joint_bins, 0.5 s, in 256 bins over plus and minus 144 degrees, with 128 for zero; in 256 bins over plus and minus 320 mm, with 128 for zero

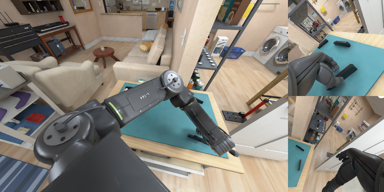R joints 162 31 -135 76 -54 76 -151, 518 -220 1412, 0 0 -100, 100 0 0, 81, tips 13 -10 103, 18 89 104, 3 90 105, -11 90 102, -24 88 86. L joints 88 -2 -121 90 53 -77 124, 492 -57 871, 0 0 -100, -95 -31 0, 24, tips 13 -21 105, 17 -58 106, 3 -58 106, -10 -58 102, -23 -60 92. Torso joints 762. Base. Head 42 46. Camera 114 52 1433, 52 46 -72, 67 -74 0

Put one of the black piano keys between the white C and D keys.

128 128 128 128 128 128 128 255 128 128 128 128 128 128 128 128 128 128 128 128 128 128 128 127 128 128 127 127 128 128 0 128 125 128 128 131 128 128 131 128 128 131 128 128 131 128 128 128 128 128 128 128
